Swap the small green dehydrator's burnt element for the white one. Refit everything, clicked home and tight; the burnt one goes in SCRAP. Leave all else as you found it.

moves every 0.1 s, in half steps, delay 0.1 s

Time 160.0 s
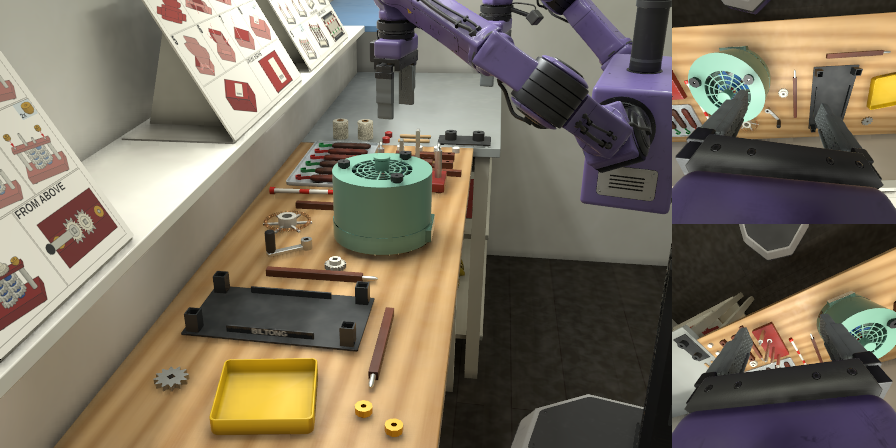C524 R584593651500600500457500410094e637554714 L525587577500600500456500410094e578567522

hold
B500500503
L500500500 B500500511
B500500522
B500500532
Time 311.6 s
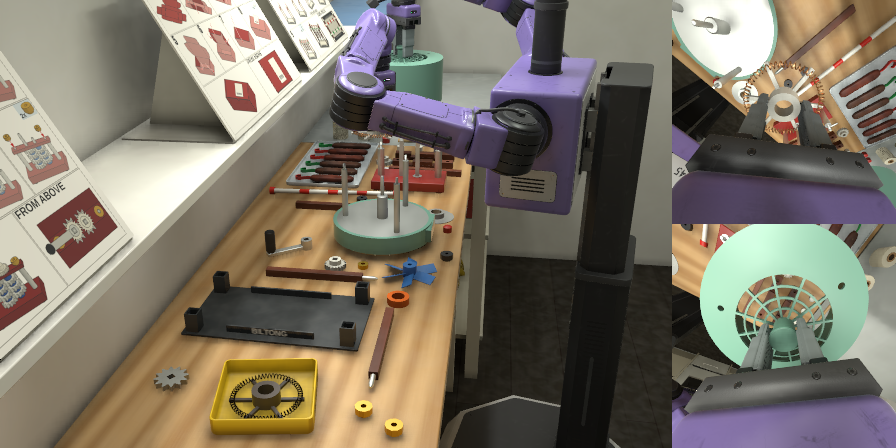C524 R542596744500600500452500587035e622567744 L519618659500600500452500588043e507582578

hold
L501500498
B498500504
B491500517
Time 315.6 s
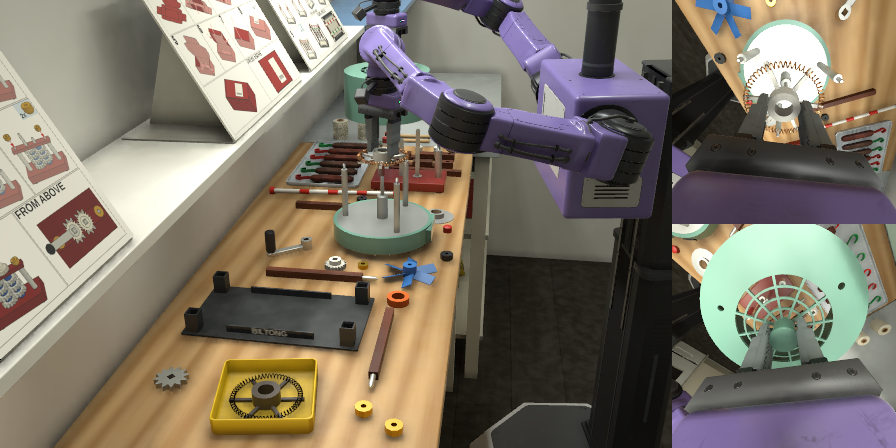C524 R529596707500600500426500567035e604567733 L521622619500600500426500567043e549583541

L501522503
L500548506
L499572504
L499578502
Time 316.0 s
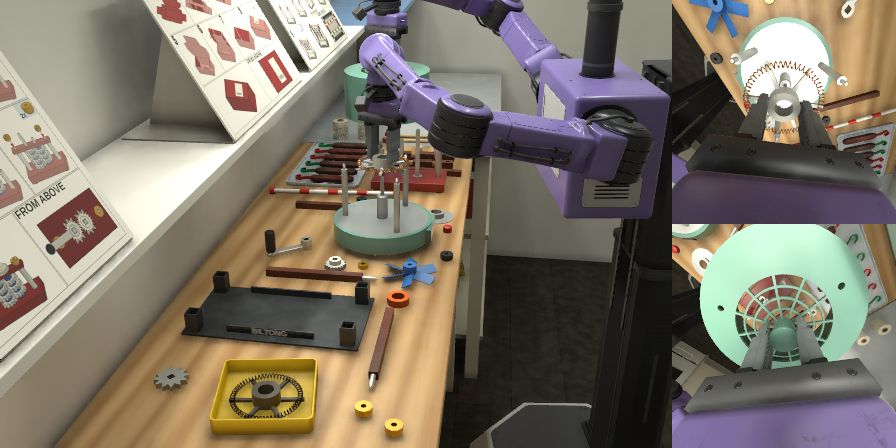C524 R529596707500600500426500567035e604567733 L521630620500600500426500567043e548587541

L500572500
L501558498
L503544499
L501532498
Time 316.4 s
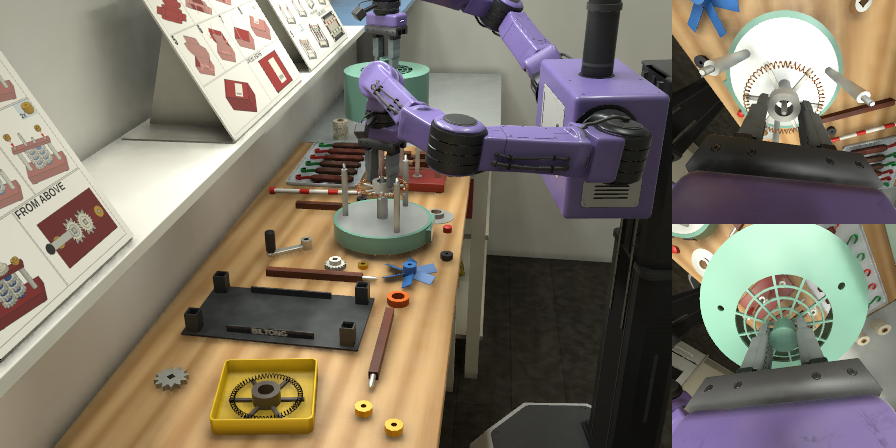C524 R529596707500600500426500567035e604567733 L520642620500600500426500567043e547594540

L500518500
hold
hold
L503498499
hold
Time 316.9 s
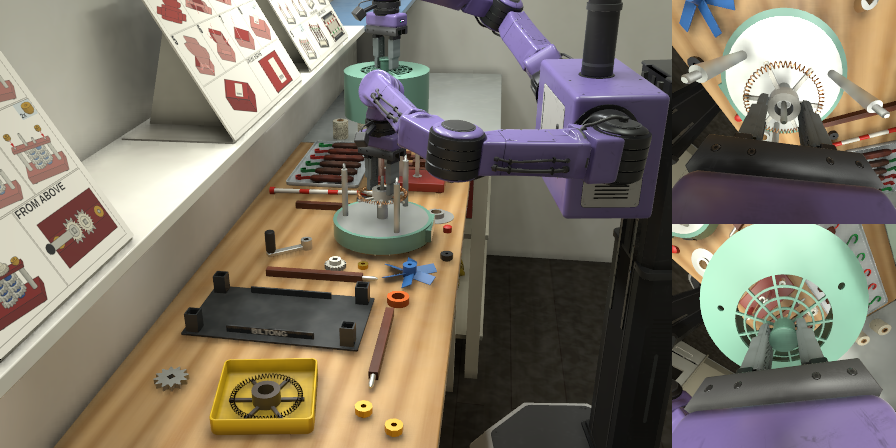C524 R529596707500600500426500567035e604567733 L520644620500600500426500567043e547595540

L501514498
L500540500
L500556500
L500556500
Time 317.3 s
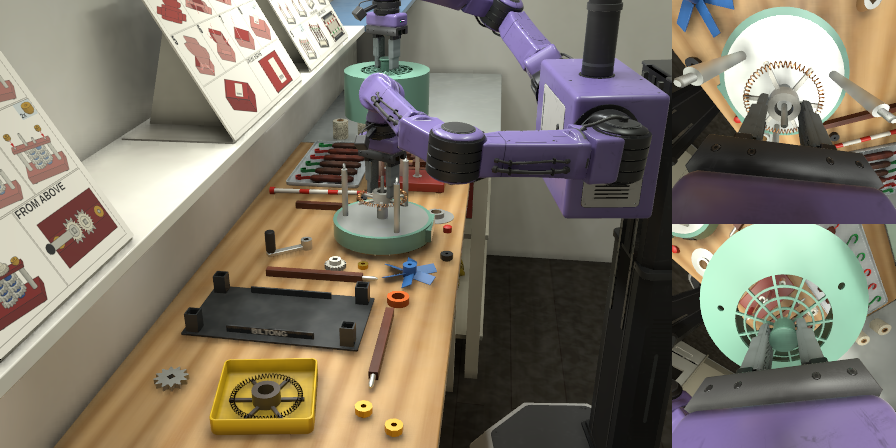C524 R529596707500600500426500567035e604567733 L520649620500600500426500567043e546599540

L503542499
L503522499
hold
hold
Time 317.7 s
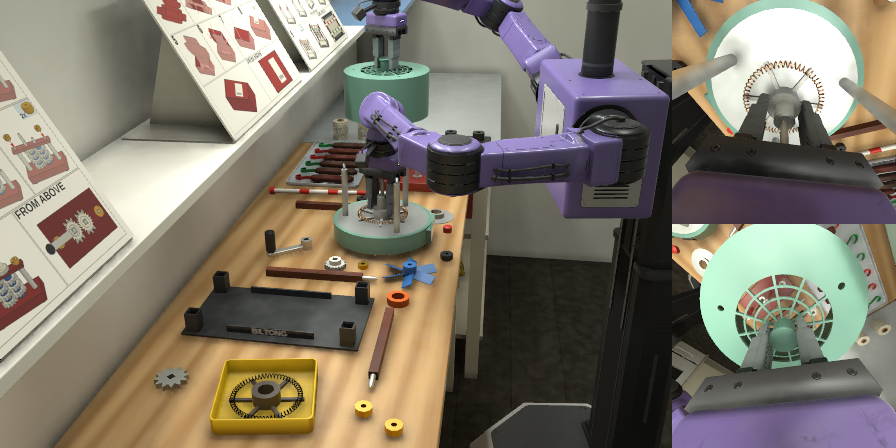C524 R529596707500600500426500567035e604567733 L520656620500600500426500567043e546602540

hold
L501498498500500500514
hold
hold
hold
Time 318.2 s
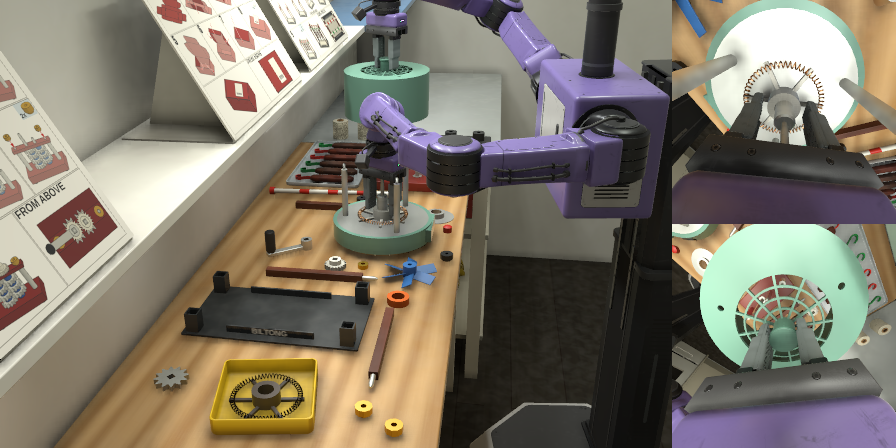C524 R529596707500600500426500567035e604567733 L520656620500600500426500567057e546602540

L500482500
L500454500
L502420501
L502396501
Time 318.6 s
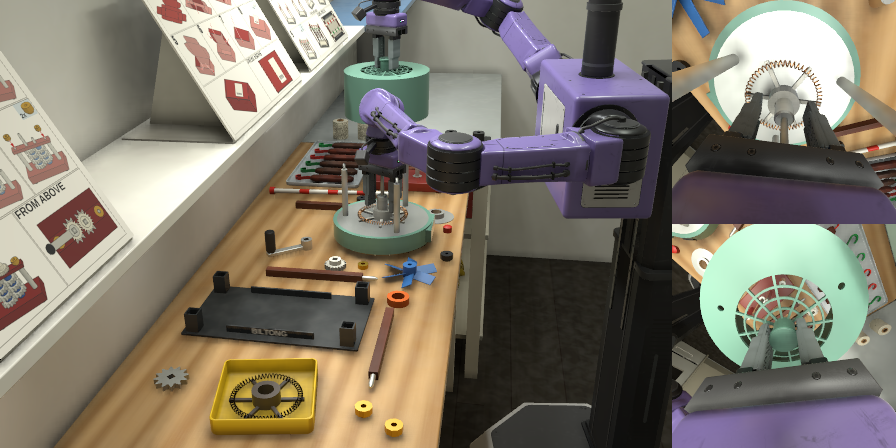C524 R529596707500600500426500567035e604567733 L520651620500600500426500567057e546598540

L516406516500494500500
L540442544500488500500
L563490569500482500497
L571528582500482500500
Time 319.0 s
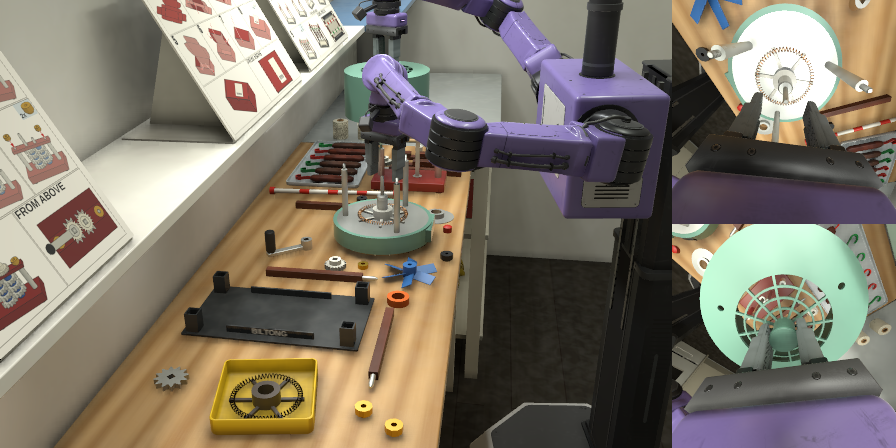C524 R529596707500600500426500567035e604567733 L525636625500600500422500563057e547591546

L574554579501484498500
L575570569501484498500
L576578554502484501500
L578582544502486501500
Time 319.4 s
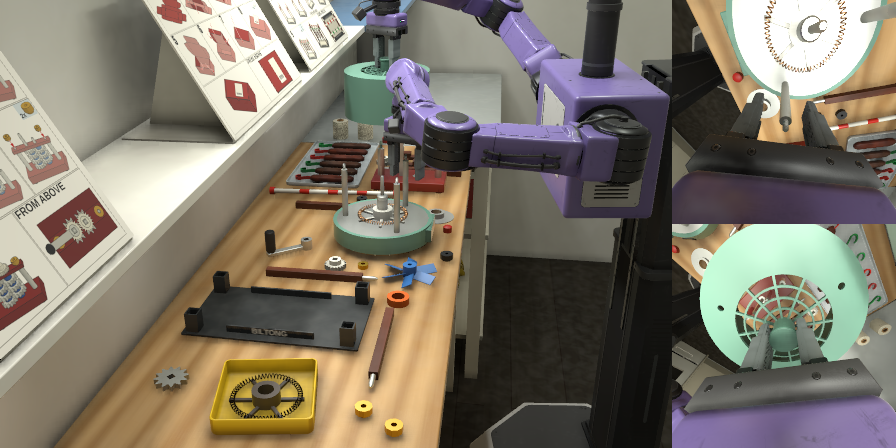C524 R529596707500600500426500567035e604567733 L539646639500600499416501554054e546599557

L573580534502488501497
L565572525500488500500e507556528
L547550517e507544517
L523524508
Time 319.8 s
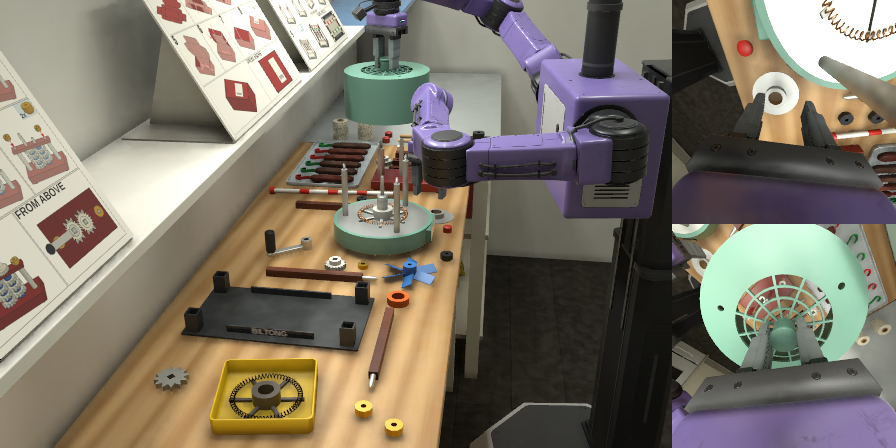C524 R529596707500600500426500567035e604567733 L552661646500600500411500546051e547610562

hold
L501500498
L501500498
hold
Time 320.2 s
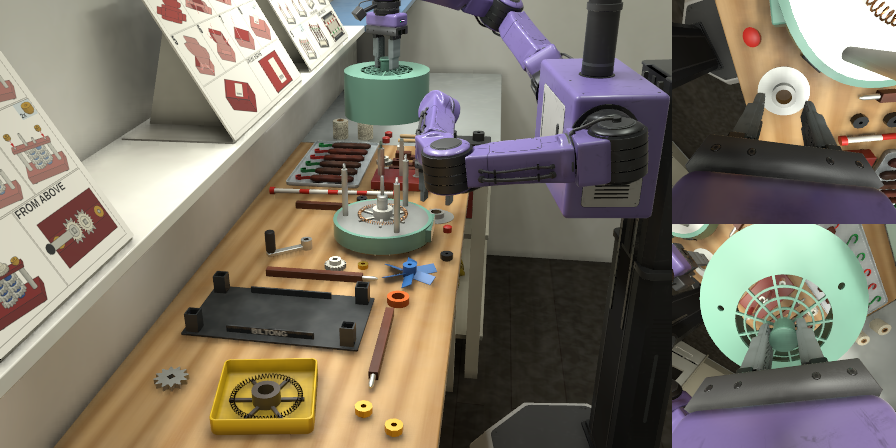C524 R529596707500600500426500567035e604567733 L554663646500600500411500546051e547611563

hold
L501514498500498500500
L501530498
L501542498
L500542500
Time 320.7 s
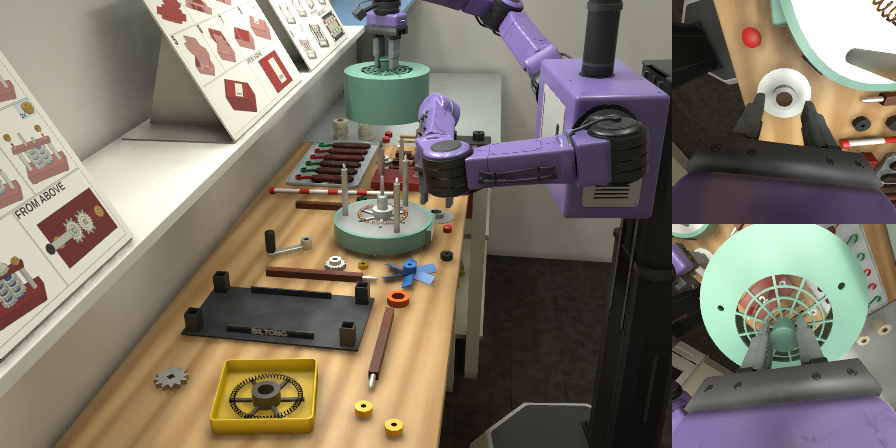C524 R529596707500600500426500567035e604567733 L554667646500600500411500545051e548613563

L500528500
hold
L501502498
L501500498
